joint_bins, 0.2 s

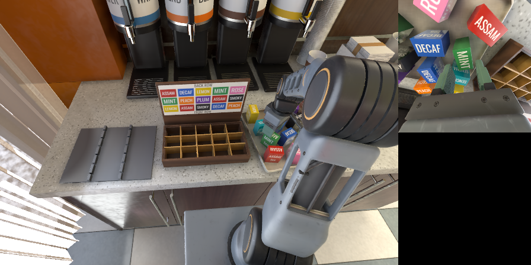R joints 21 15 117 0 48 -58, 426 -138 96, 0 0 -100, -60 80 0, 44. Torso joints 496. Base. Head -4 53. Camera 14 161 646, 60 -4 -80, -7 -100 0

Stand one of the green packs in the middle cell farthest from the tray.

128 134 132 128 118 128 119 128 128 128 128 128 128
